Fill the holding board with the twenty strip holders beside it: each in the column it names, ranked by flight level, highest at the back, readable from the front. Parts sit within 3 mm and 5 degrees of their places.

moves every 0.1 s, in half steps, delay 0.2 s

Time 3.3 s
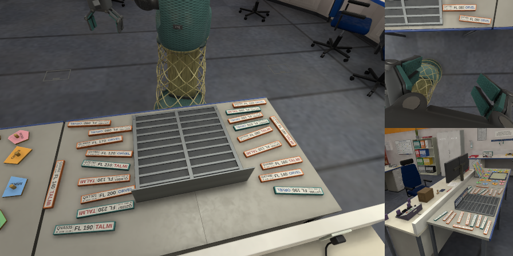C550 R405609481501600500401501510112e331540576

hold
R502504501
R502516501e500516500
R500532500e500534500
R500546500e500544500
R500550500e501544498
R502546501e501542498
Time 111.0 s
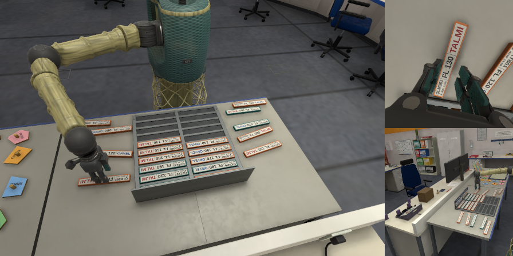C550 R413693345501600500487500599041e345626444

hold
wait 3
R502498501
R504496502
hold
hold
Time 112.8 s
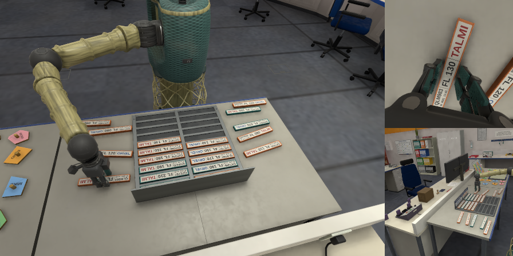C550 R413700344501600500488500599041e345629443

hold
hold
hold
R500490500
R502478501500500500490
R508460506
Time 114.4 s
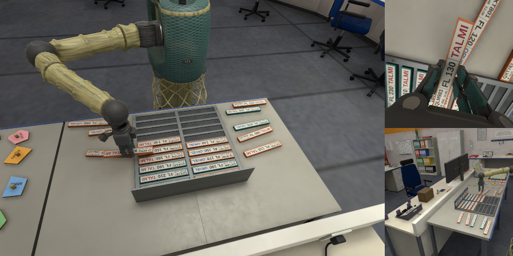C550 R436687371500600499485501599029e342624448

R578504592501496498500
R570510581503496499500
R559514568503496499500
R543518550
R529518536501498498500e510508490
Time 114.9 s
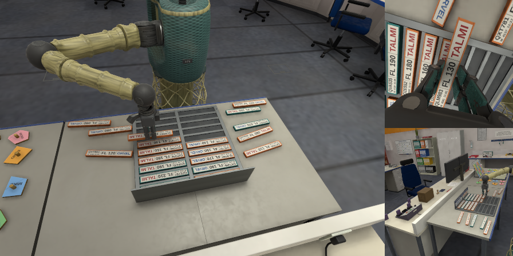C550 R458688398501600499480501598029e346622444

R518512521501498498500e509510491
R510506510
hold
hold
R500500500
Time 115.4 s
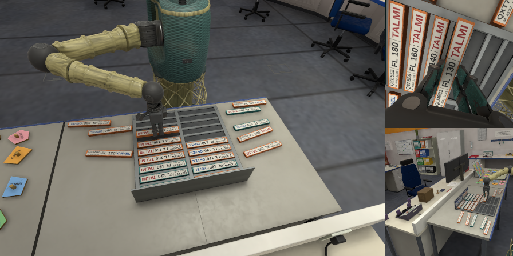C550 R463691405501600500479500598029e349622441

hold
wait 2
R502508501
R502518501
R500524500
R500524500
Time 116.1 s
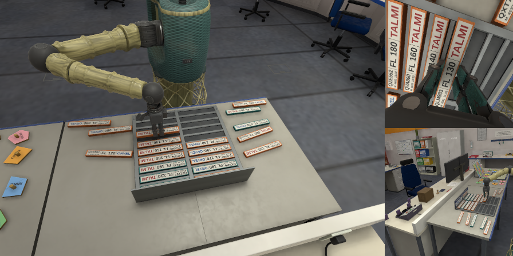C550 R464693405501600500479500598029e349623441

R502520501
R502514501
R502508501
R500504500500500500510
R500502500500500500504
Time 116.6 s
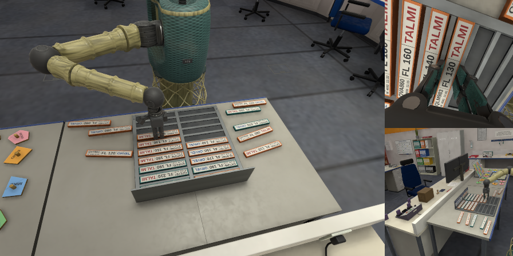C550 R464698405501600500479500598029e349624441

hold
R502500501499500502500
hold
hold
hold
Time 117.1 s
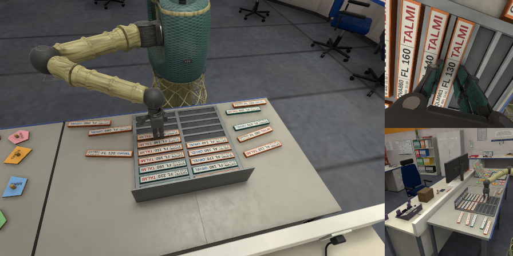C550 R464699405501600500479500598034e349624440

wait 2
R500492500
R498480499e495498504
R491464495e494496508
R481452490e482490517
R458456477500504500500e471490528
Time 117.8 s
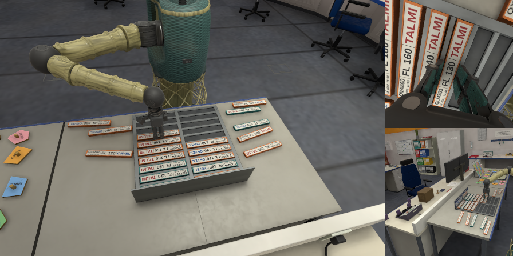C550 R463697405501600500479500598034e349624441

R432470466500506500508e458502541
R409484454500508500500e450508551
R393494445500510500500e447514556
R390498443500510500500e454516552
R391502446499510502500e457516550
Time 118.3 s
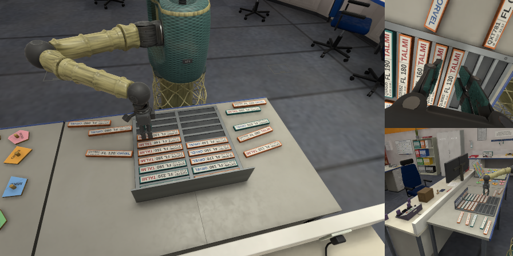C550 R448688397501600500483501598042e340624450

R399504451499510502500e467516541
R413504456499510502500
R429512464499510502500
R445520471499510502500
R463522480499508502500
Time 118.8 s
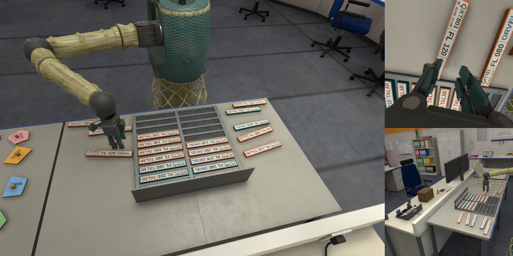C550 R420688382501600500492501600042e329628462

R477518488499506502500
R488510493
R495504497500502500500
hold
hold
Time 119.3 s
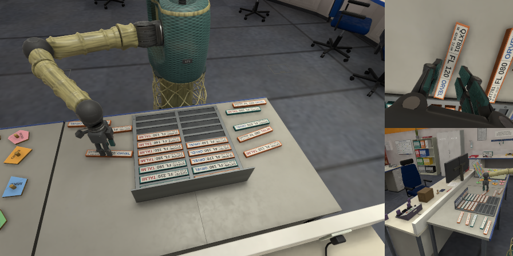C550 R410693377501600499499501600042e327629465

hold
R502508501
R502516501
R502522501
R502524501
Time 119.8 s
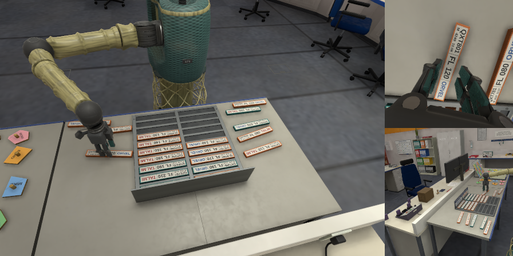C550 R409695377501600499500501600042e327629465

R502520501
R502514501
R502508501
R502504501499500502481
hold
